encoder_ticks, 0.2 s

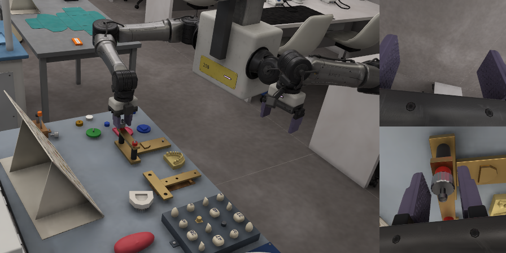R joints 89 25 -98 100 -93 82 -10, 507 -62 107, 1 0 -100, -100 10 -1, 35. L joints 18 109 0 117 115 -98 26, 333 474 346, 0 0 -100, 0 -100 0, 94. Torso joints 342. Base. Camera 1318 1039 948, -63 -58 -52, -73 67 13
3055,2333,936,3182,990,2980,1940,35,2256,3284,2043,3385,3351,937,2344,94,342,0,0,2048

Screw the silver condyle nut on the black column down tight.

3058,2333,929,3181,992,2973,1621,35,2258,3282,2040,3386,3348,938,2345,94,344,0,0,2048
